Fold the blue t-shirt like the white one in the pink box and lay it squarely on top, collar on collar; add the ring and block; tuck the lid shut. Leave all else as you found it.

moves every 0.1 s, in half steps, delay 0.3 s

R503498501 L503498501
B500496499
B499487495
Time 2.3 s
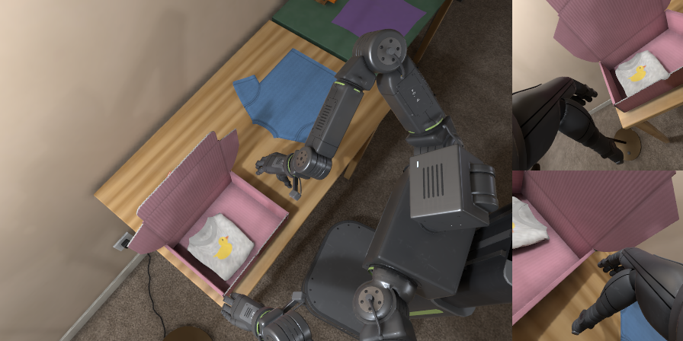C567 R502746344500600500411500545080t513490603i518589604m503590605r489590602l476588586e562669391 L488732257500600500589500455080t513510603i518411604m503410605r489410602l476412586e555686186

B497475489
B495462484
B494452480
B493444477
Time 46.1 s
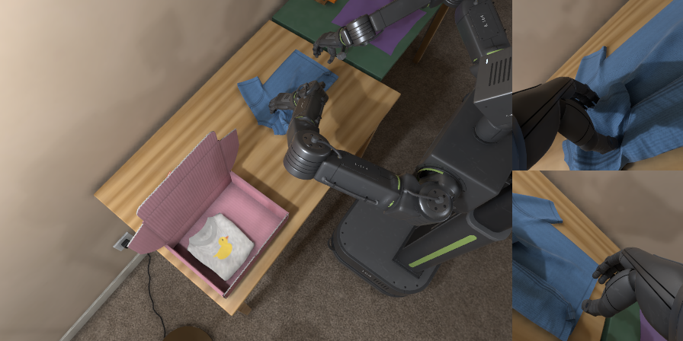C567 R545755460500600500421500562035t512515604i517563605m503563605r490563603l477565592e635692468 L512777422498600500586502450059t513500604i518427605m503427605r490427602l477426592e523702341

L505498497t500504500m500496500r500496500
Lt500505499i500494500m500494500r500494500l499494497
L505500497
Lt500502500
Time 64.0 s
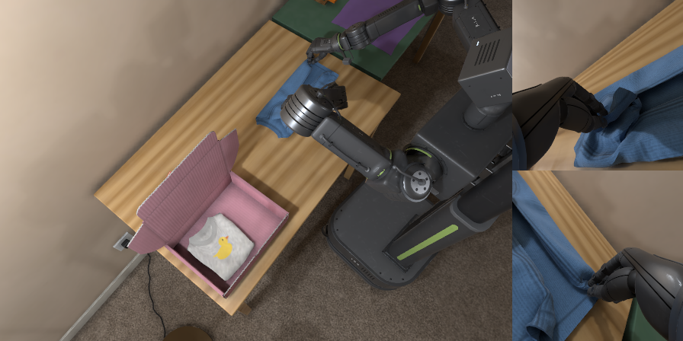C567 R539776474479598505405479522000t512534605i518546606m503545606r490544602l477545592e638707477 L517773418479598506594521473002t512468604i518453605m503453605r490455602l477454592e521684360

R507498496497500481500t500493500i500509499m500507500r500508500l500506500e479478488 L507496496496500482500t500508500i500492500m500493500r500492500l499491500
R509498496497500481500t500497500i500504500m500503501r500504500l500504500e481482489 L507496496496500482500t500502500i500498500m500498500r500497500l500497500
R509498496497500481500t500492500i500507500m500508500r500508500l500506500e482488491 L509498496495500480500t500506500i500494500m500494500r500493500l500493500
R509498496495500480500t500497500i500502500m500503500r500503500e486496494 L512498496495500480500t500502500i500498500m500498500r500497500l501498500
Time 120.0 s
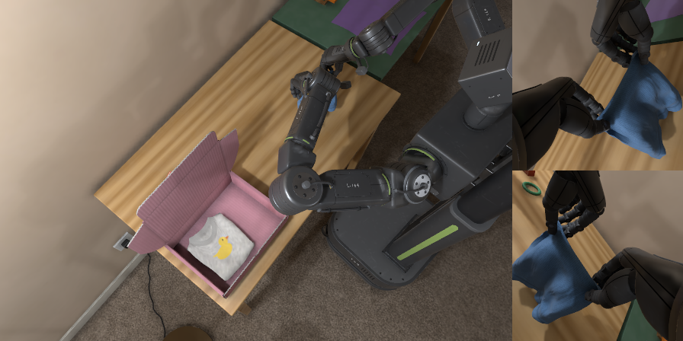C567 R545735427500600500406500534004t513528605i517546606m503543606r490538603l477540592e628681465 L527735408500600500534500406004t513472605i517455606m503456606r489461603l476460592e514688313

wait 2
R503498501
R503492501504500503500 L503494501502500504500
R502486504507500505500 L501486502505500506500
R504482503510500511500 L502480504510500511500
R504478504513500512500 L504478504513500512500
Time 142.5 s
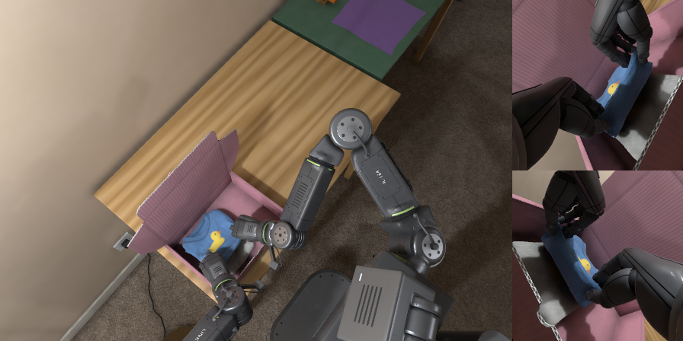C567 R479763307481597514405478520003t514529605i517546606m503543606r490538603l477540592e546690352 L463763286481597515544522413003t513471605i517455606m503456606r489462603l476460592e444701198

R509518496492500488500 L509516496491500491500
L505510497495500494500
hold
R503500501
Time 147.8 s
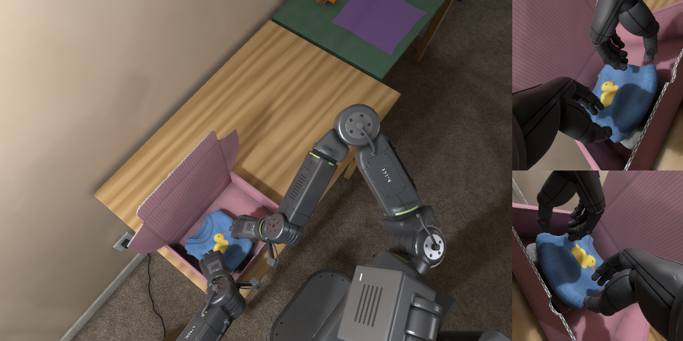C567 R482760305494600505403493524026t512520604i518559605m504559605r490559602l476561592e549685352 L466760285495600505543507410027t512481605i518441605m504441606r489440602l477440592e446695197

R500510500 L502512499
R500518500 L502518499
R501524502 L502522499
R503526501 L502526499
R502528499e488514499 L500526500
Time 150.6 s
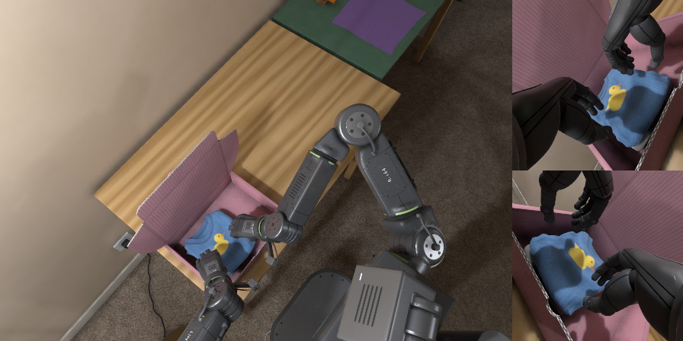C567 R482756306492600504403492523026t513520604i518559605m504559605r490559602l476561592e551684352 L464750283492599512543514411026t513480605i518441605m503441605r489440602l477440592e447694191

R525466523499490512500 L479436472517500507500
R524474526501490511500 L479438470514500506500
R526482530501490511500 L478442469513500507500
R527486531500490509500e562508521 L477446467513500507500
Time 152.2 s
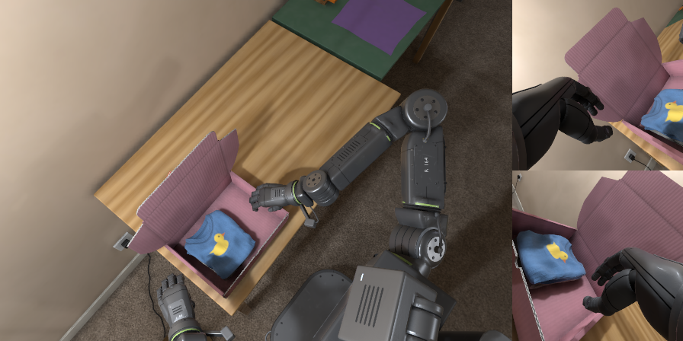C567 R495746322473596501404473505026t513520604i518559605m504559605r490559602l476561592e589690364 L450721266482591537539542418026t513480605i518441605m503441605r489440602l477440592e463709157

R502500499499500498500
R505500497494502496500
R508502494484506495500
R513504489472512494500
R517504485462516490500e513504500
R521502479448522486500e518504500
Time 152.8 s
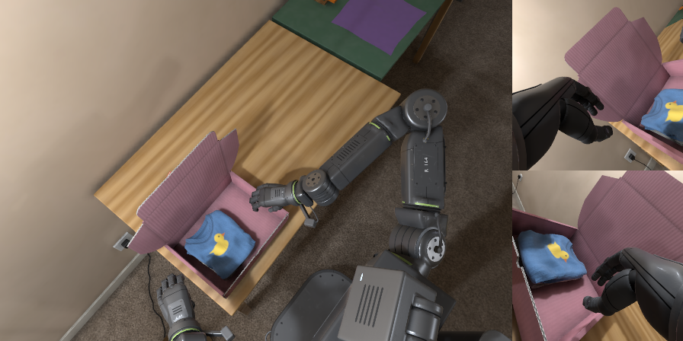C567 R496746321476597496403476509026t513520604i518559605m504559605r490559602l476561592e589690364 L450721266482591537540542418026t513480605i518441605m503441605r489440602l477440592e462709158

R521498474437526482500e521508501
R520492468426532481500e524514504
R519482466414536480500e528516502
R516470465403542479500e532518502
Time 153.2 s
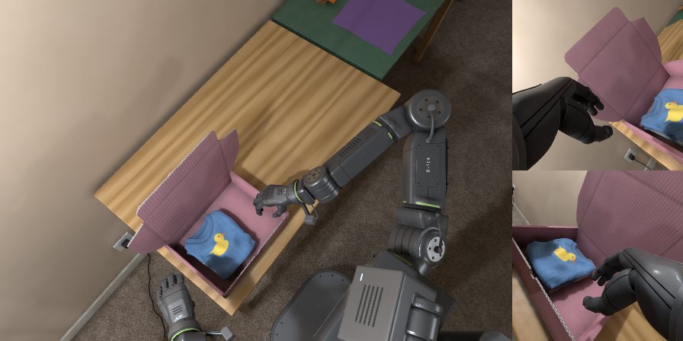C567 R500747316482593467404491528026t513520604i518559605m504559605r490559602l476561592e592691364 L450721266482591537540542418026t513480605i518441605m503441605r489440602l477440592e462709158

R512454470393548478500e536522500
R504440478385552475500e538526501
R496426491376556475500e540530500
R489416510369560474500e541528497
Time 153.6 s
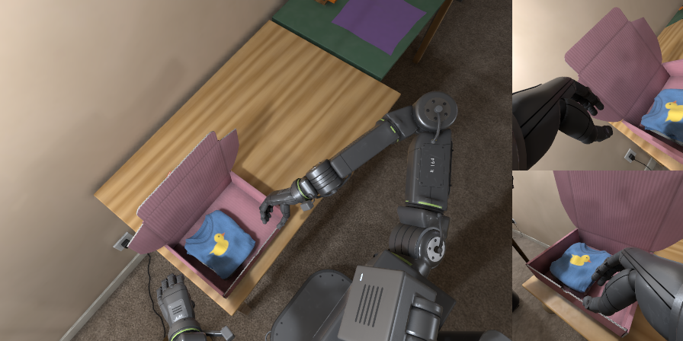C567 R502741310479566428414522546026t513520604i518559605m504559605r490559602l476561592e598695364 L450721266482591537539542418026t513480605i518441605m503441605r489440602l477440592e462709158

R483408533362564475500e545530496
R480406559355566474500e546528493
R482412585351568474500
R486424610346570474500
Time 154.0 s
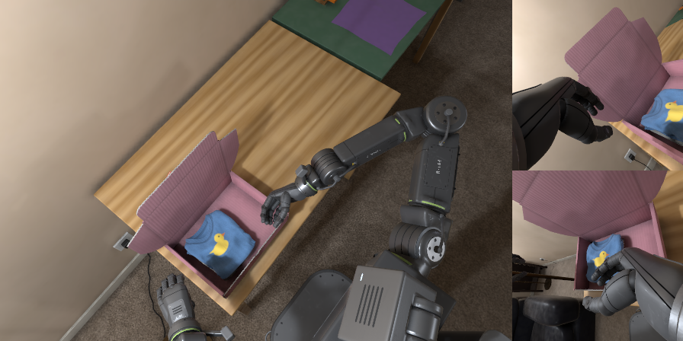C567 R499725310453503412438570535026t513520604i518559605m504559605r490559602l476561592e606699364 L450721266482591537540542418026t513480605i518441605m503441605r489440602l477440592e462709158

R494444631344568475500
R504468643343568476500
R518492648342566478500
R529518644343564480500e543532483
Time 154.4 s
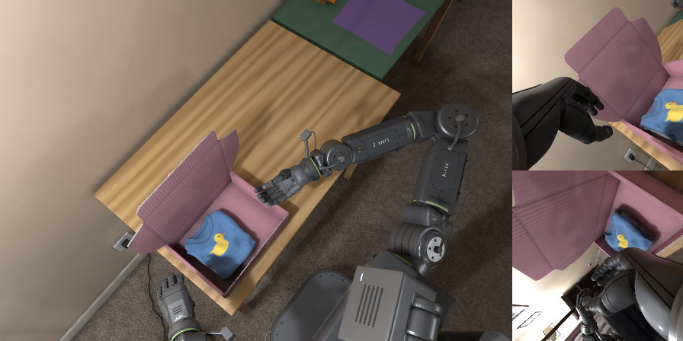C567 R495708334417449477456585470026t513520604i518559605m504559605r490559602l476561592e614706362 L450721266482591537539542418026t513480605i518441605m503441605r489440602l477440592e462709158

R541542632345560481500e541534479
R550562614350554481500
R557574592353550484500
R560580566359546486500
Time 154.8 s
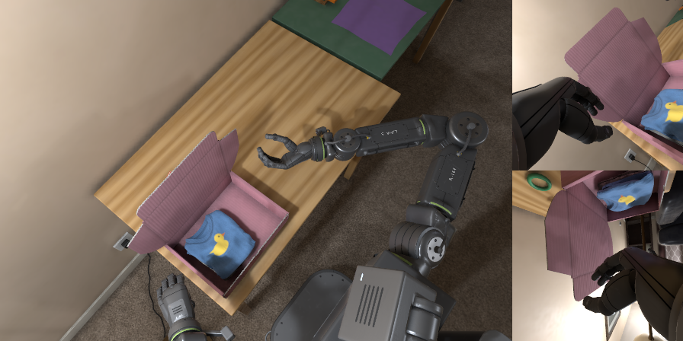C567 R500713362418477553442535426026t513520604i518559605m504559605r490559602l476561592e622712359 L450721266482591537539542418026t513480605i518441605m503441605r489440602l477440592e462709158

R559580542363542486500
R557574521373538487500
R553566503383532489500
R548556489393528491500
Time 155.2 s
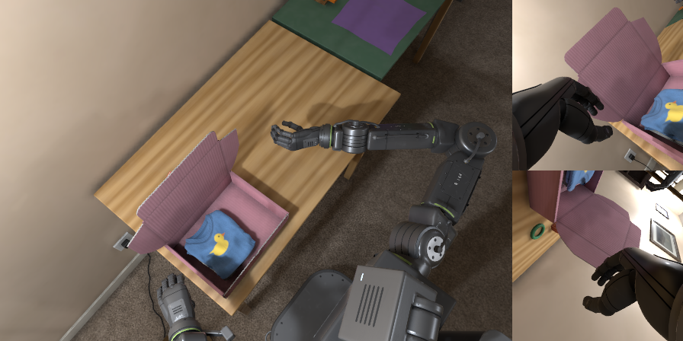C567 R510728374435534568425484436026t513520604i518559605m504559605r490559602l476561592e629717354 L450721266482591537539542418026t513480605i518441605m503441605r489440602l477440592e462709158

R541544479403524493500
R535534476414518494500
R530524474428514495500
R523516475442510495500
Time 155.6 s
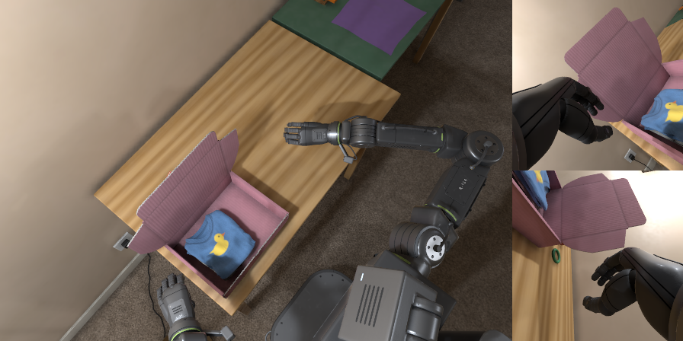C567 R519740373449576539414456474026t513520604i518559605m504559605r490559602l476561592e634721351 L450721266482591537539542418026t513480605i518441605m503441605r489440602l477440592e462709158

R519510479454508498500e506514490
R513506485468506498500
R506502490479504499500
R504502494 L501500497
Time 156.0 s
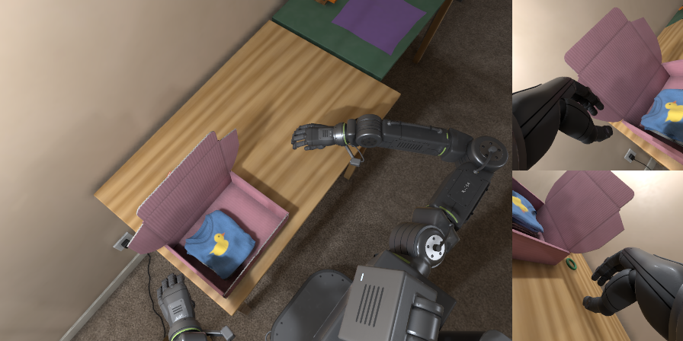C567 R524744368453588510412453499026t513520604i518559605m504559605r490559602l476561592e637723348 L450721266482591537539542418026t513480605i518441605m503441605r489440602l477440592e462709158

hold
hold
hold
B500499501
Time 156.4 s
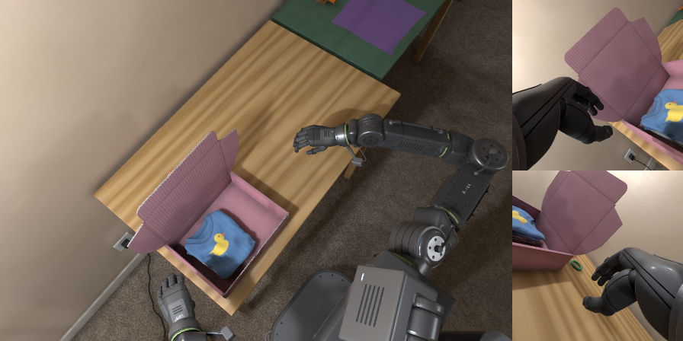C567 R524745366453588502412453505026t513520604i518559605m504559605r490559602l476561592e637724348 L450721266482591537539542418026t513480605i518441605m503441605r489440602l477440592e463709157

B499494506
B498484515
B498473526
R507500505 L507496505501500502500 B497463536
B496455544
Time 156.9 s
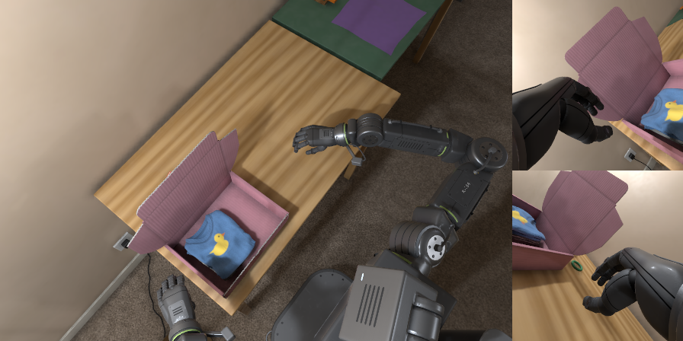C567 R523745367454589502412453503026t513520604i518559605m504559605r490559602l476561592e637724351 L451721265481591537541542419026t513480605i518441605m503441605r489440602l477440592e467709157

B496447551
B496441557
B496437562
B497434565
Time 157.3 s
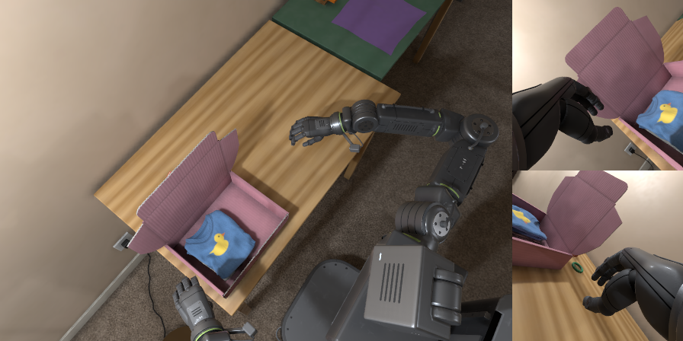C567 R520744376454588495412453490026t513520604i518559605m504559605r490559602l476561592e635724373 L464721265475590534553543426026t513480605i518441605m503441605r489440602l477440592e491709159

B497432566
B496433565
B496436563
B496440559
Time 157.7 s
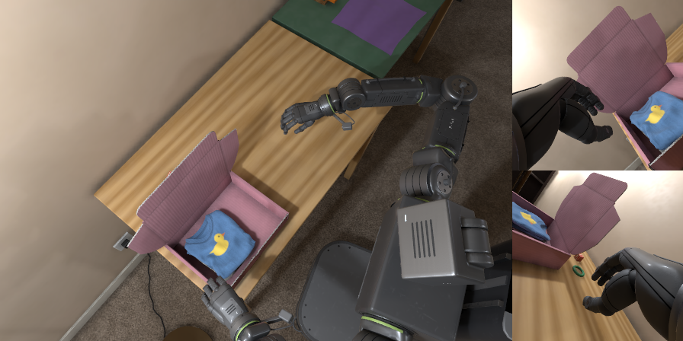C567 R514745386455588487415453475026t513520604i518559605m504559605r490559602l476561592e626724406 L477721266470591530564542436026t513480605i518441605m503441605r489440602l477440592e526709168

B496445553
B497453546
B497461539
B498470529
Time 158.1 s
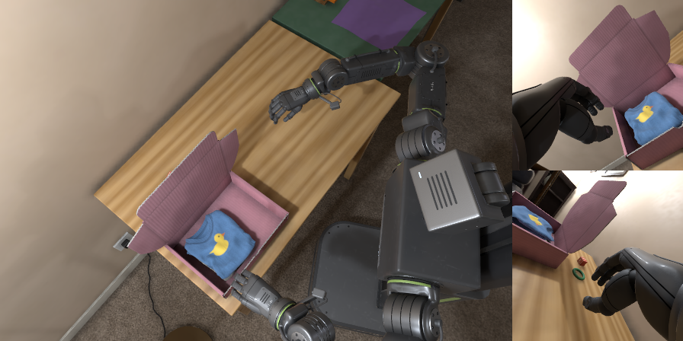C567 R506745395458588479421453460026t513520604i518559605m504559605r490559602l476561592e613724434 L492721271465591523575542449026t513480605i518441605m503441605r489440602l477440592e557709182

B498481519
B499492509
hold
hold
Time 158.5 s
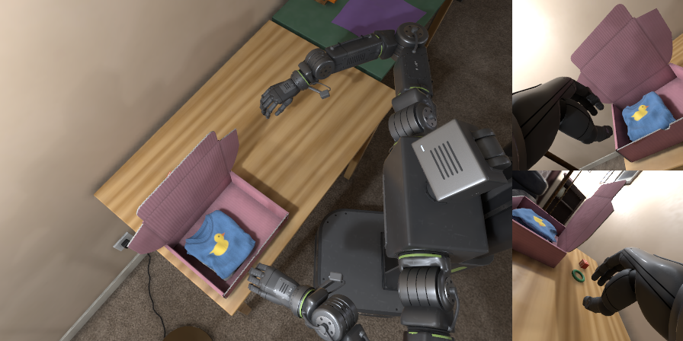C567 R501745399461588475425453453026t513520604i518559605m504559605r490559602l476561592e603724448 L498721274463591520579542456026t513480605i518441605m503441605r489440602l477440592e571710192

hold
L504498503
hold
hold
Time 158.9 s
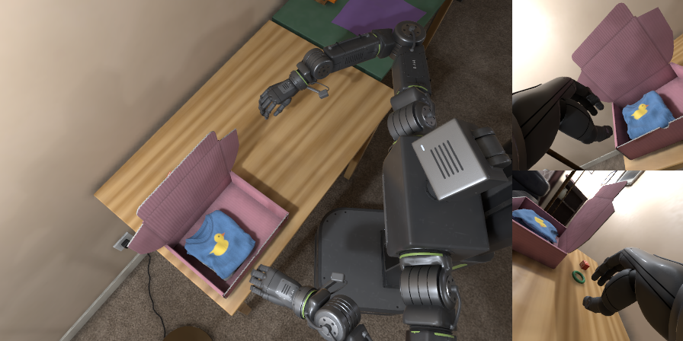C567 R501745397461588475425453453026t513520604i518559605m504559605r490559602l476561592e603724448 L498721273463591520579542456026t513480605i518441605m503441605r489440602l477440592e572709192

hold
R488502499502498499500t500497500i500502500m500503500r500503500l500503500
R474504502503494496500i500503500m500504500
R463506503506492495500t500495500i500504500m500505500r500505500l500504500
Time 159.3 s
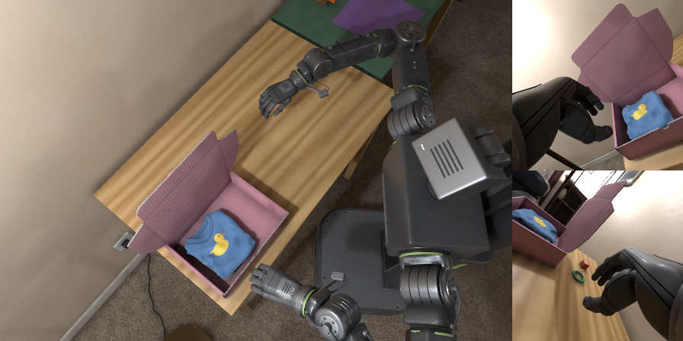C567 R501745398461588475425453453026t513520604i518559605m504559605r490559602l476561592e603724448 L498721273463591520579542456026t513480605i518441605m503441605r489440602l477440592e572709192

R456508502505490493500t500497500m500503500r500502500
R453508499507490492500t500495500i500504500m500504500r500504500l500505500
R448510499507488492500t500497500m500502500r500502500l500503500
R445510498507488492500t500495500i500505500m500505500r500505500l501505500
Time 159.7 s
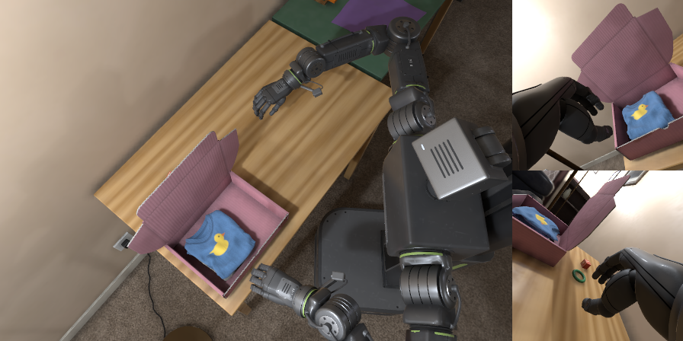C567 R494746398465591475426458447036t513515604i518563605m504564605r490564602l476565592e596719449 L498721273463591520579542456026t513480605i518441605m503441605r489440602l477440592e572709192

R443512497507486492500t500498500i500502500m500502500r500503500l501502500
R440514492509486491500t500495500i500505500m500505500r500506500l501503500
R438516488509484491500t500498500i500502500m500502500r500502500l500501500
R438518484511484490500t500494500i500506500m500506500r500506500l500503500
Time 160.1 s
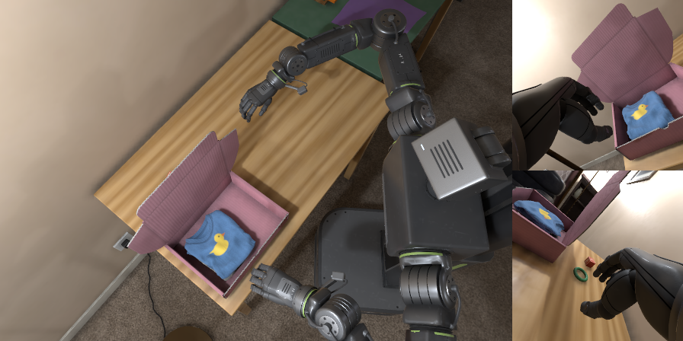C567 R484749398473593477429464440044t513511604i518568605m504568605r490568602l477570592e583711448 L498721273463591520579542456026t513480605i518441605m503441605r489440602l477440592e572709192

R438518479511484490500t500498500i500502500m500502500r500501500
R442518473511486490500t500494500i500506500m500506500r500506500l500506499
R444520468512486492500t500498500i500502500m500502500r500502500l500502500
R445520462512488492500t500493500i500506500m500506500r500506500l500506498e419486453
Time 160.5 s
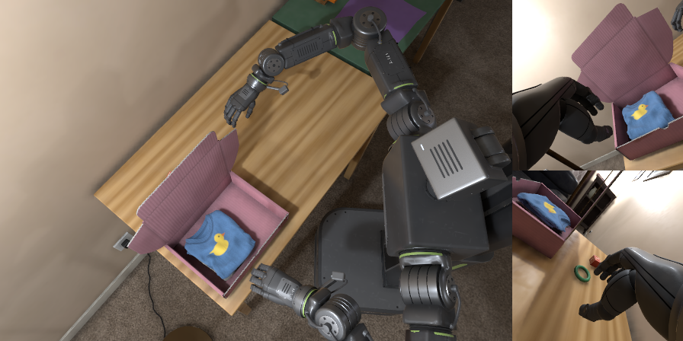C567 R474752396480596480433472432053t512507604i518572605m504573605r490573602l477574592e567706443 L498721273463591520579542456026t513480605i518441605m503441605r489440602l477440592e572709192

R445520458512490492500t500498500i500502500m500502500r500502500l500502499e418488447
R444520454512490492500t500493500i500506500m500506500r500506500l500505498e420492442
R443522453511490495500t500498500i500502500m500502500r500502500l500502499e422500438
R444524450511490495500t500494500i500506500m500506500r500506500l500505498
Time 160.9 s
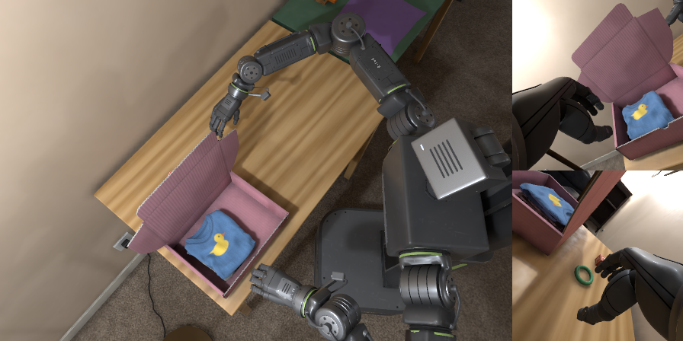C567 R463756389488598485437481424063t512501604i518577606m503578605r489578602l477579590e551704435 L498721273463591520579542456026t513480605i518441605m503441605r489440602l477440592e572710192

R449526452511490495500t500498500i500502500m500503500r500503500l500502499
R454524453510492493500t500494499i500506499m500506500r500506500l500505498
R460526455510492493500t500497500i500502500m500503500r500503500l500502499
R466530459511492495500t500494499i500505499m500506500r500506500l500504498
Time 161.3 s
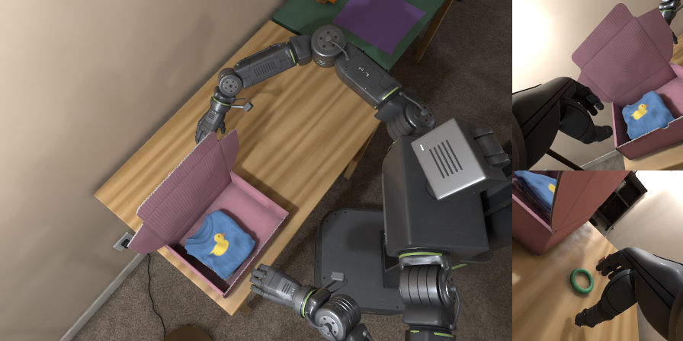C567 R453760381493599491442489419074t512496604i518583606m503583605r489583602l477583588e538705424 L498721273463591520579542456026t513480605i518441605m503441605r489440602l477440592e572710192

R470532462509494496500i500503499
R475536468507498496500
R480540474505500497500
R487542484
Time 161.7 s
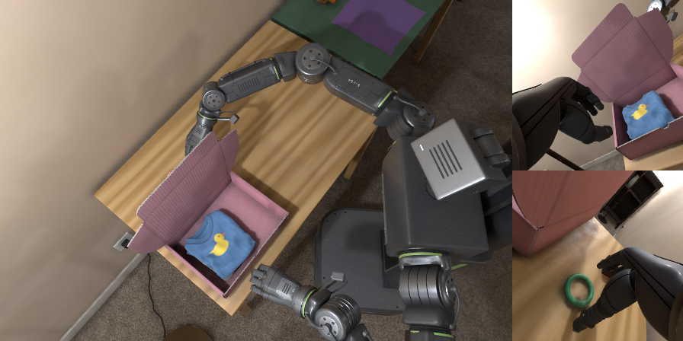C567 R446766373498600497446497416080t512490603i518588605m503589605r489590602l477587586e528709412 L498721273463591520579542456026t513480605i518441605m503441605r489440602l477440592e572710192

R496540493503500501500
R502538499
R503532501
R503522501500500500500
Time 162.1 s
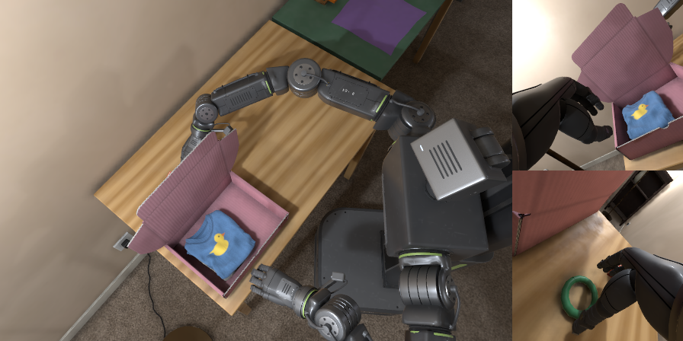C567 R443774370500600500446500416080t512490603i518587605m503590605r489590602l477588586e524714406 L498721273463591520579542456026t513480605i518441605m503441605r489440602l477440592e572710192

hold
hold
hold
R504500500t500502501i500499500m500497500r500497500l500498501
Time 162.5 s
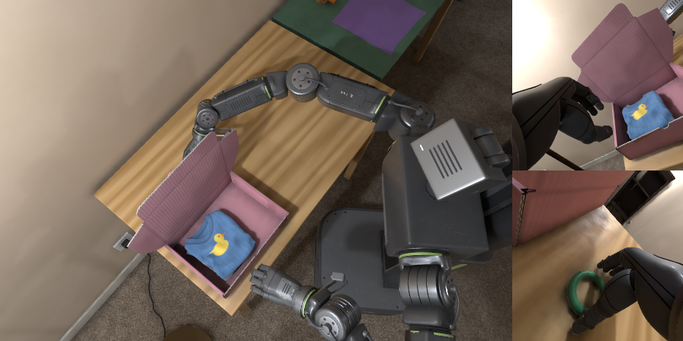C567 R443778370500600500446500416080t512490603i518587605m503590605r489590602l477588586e524716405 L498721273463591520579542456026t513480605i518441605m503441605r489440602l477440592e572710192

R505502502t501504501m500499500r500493500l500495503
Rt501510502i500496501m500497500r500493500
Rt500504501i500499500m500496500r500498500l500499501
Rt500507500i500495499m500490500r500495500l500496502
Rt500507500i500495499m500488500r500490500l500492503
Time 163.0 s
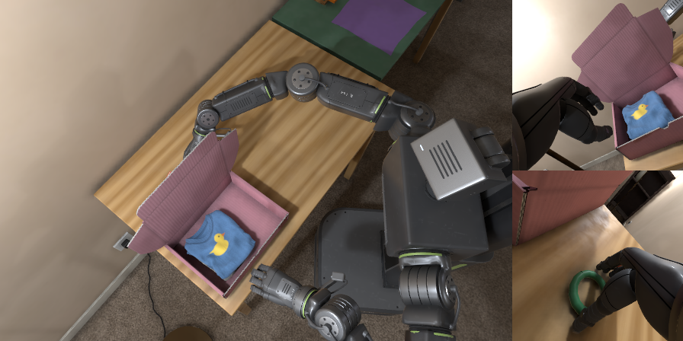C567 R443778370500600500446500416079t513493604i518582606m503588605r489584602l477584588e524716406 L498721273463591520579542456026t513480605i518441605m503441605r489440602l477440592e572710192

Rt500508499m500488500r500489500l500489503
Rt500499500i500504499m500501500r500497500l500496501
Rt500504501i500500501m500502500l500502500
Rt500513502i500496501m501500500
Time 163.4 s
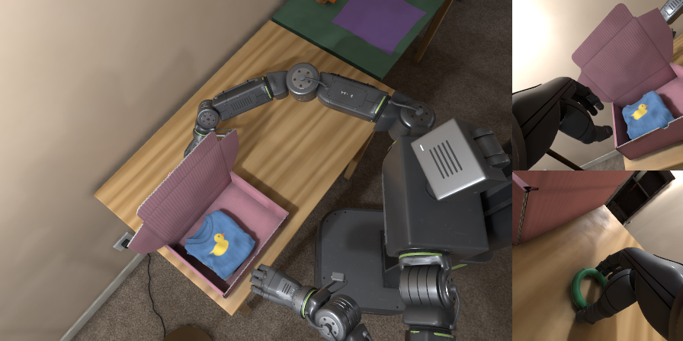C567 R443778370500600500446500416063t513501605i518577606m503576605r489574603l477574592e524717406 L498721273463591520579542456026t513480605i518441605m503441605r489440602l477440592e572710192

Rt501518500i500490501m500494500r500498500l500499500
R502500499m500493500
hold
hold
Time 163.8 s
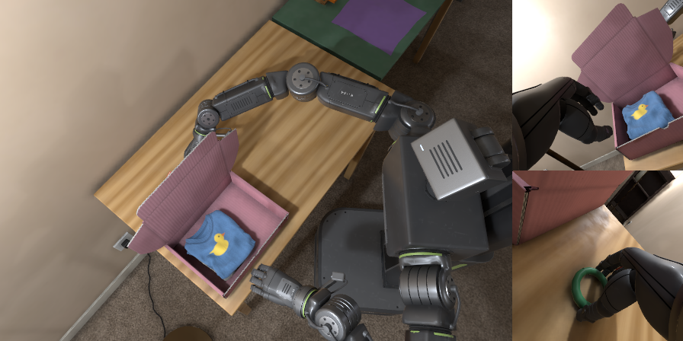C567 R444778370500600500446500416062t513504606i518578606m504578605r489574603l477575591e524716406 L498721273463591520579542456026t513480605i518441605m503441605r489440602l477440592e572710192

hold
R503490501
R503478501
R504466503
R507460505500502500500
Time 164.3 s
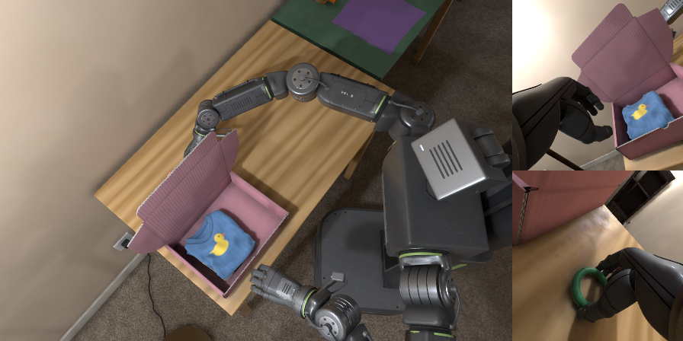C567 R444778370500600500446500416061t513503605i518578606m503577605r489573603l477575591e524716406 L498721273463591520579542456026t513480605i518441605m503441605r489440602l477440592e572710192

R510458511500506500500
R515462517500506500500
R519468520500506500500e514472524
R520476521500506500500e513474522
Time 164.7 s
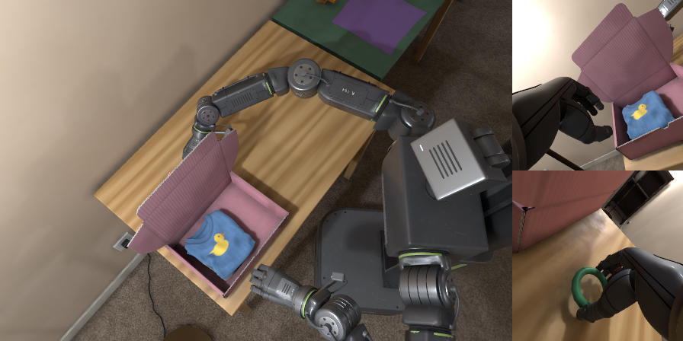C567 R444771371500600500444500417061t513503605i518578606m503577605r489573603l477575591e526713408 L498721273463591520579542456026t513480605i518441605m503441605r489440602l477440592e572710192

R514484515
hold
hold
hold
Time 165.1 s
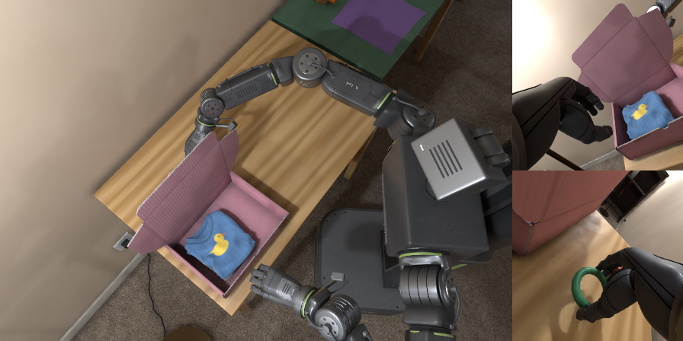C567 R447767374500600500442500419061t513503605i518578606m503577605r489573603l477575591e529708412 L498721273463591520579542456026t513480605i518441605m503441605r489440602l477440592e572710192

R511496513500502500500
R521492523500504500500
R530488534500508500500
R534488537500508500500
R537486538500508500500
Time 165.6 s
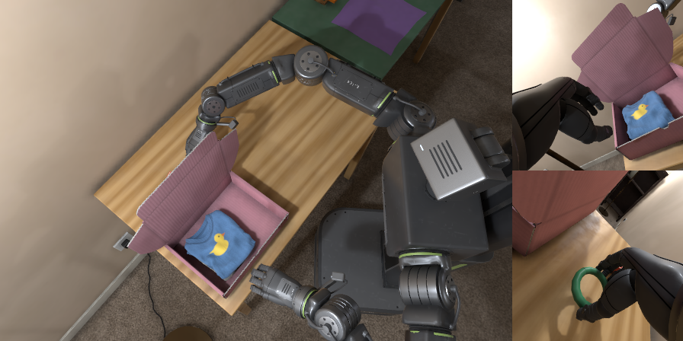C567 R448767376500600500441500419061t513503605i518578606m503577605r489573603l477575591e530707415 L498721273463591520579542456026t513480605i518441605m503441605r489440602l477440592e572710192

R538486537500508500500
R540486536499510498500
R542486535499510498500
R542484535500510500500
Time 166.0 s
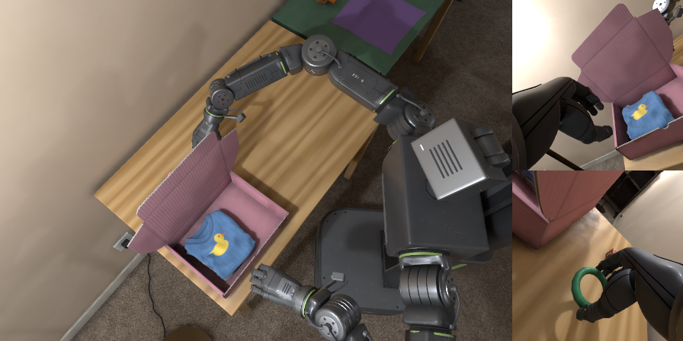C567 R454765381500600500437500422061t513503605i518578606m503577605r489573603l477575591e537704422 L498721273463591520579542456026t513480605i518441605m503441605r489440602l477440592e572710192

R542484535500510500500
R545484531500512500500
R546484529499514498500
R551484522500518500500e551496535
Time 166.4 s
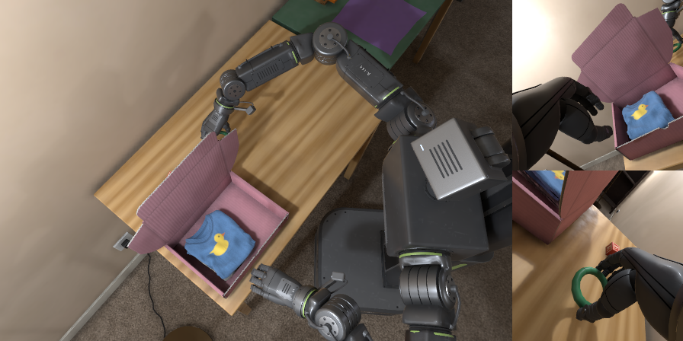C567 R461762388500600500432500427061t513503605i518578606m503577605r489573603l477575591e545701430 L498721273463591520579542456026t513480605i518441605m503441605r489440602l477440592e572710192

R558484513500522500500e556500537
R571484503500526500500e565512541
R579482497499528498500e572518542
R585482487499528498500e570520537
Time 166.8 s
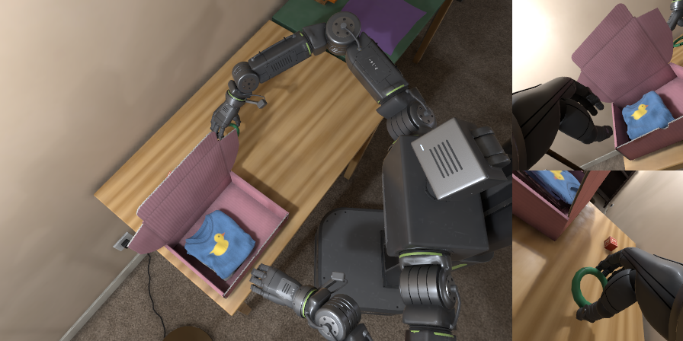C567 R469760393500600500425500434061t513503605i518578606m503577605r489573603l476575591e555700436 L498721273463591520579542456026t513480605i518441605m503441605r489440602l477440592e572710192

R584484480500530500500e561518528
R577484471500530500500t499515500i499491500e547510519
R568486462499528498500
R556486450499526498500
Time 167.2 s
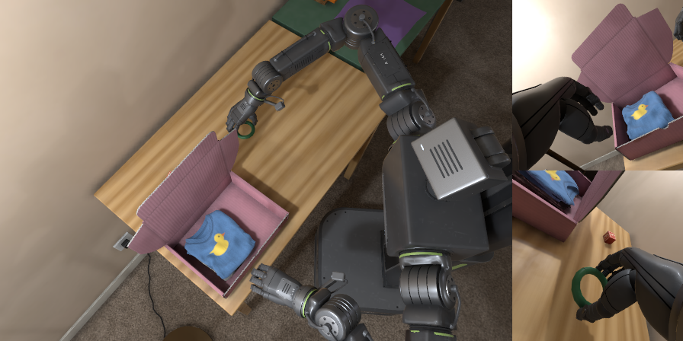C567 R483757392500600500415500448061t513503605i518578606m503577605r489573603l476575591e567703443 L498721273463591520579542456026t513480605i518441605m503441605r489440602l477440592e572710192

R545488437499524498500
R534486425500522500500
R527488415499522498500
R519488408499522498500e427452456
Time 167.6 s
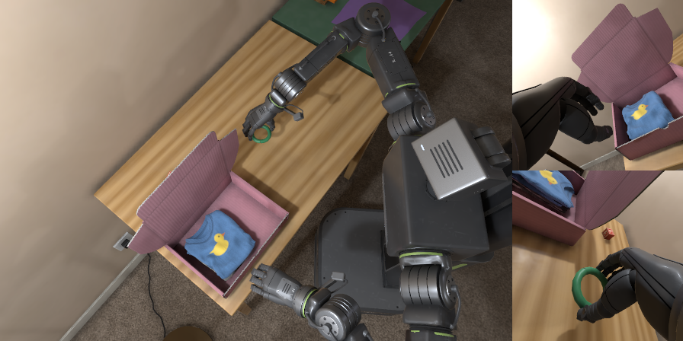C567 R496754383499600500406500465061t512503605i517578606m503577605r489573603l476575591e571703444 L498721273463591520579542456026t513480605i518441605m503441605r489440602l477440592e572710192

R512492407499522498500e420446446
R505492411500520500500t501515500
R498494416498518501500
R493498419498516501500
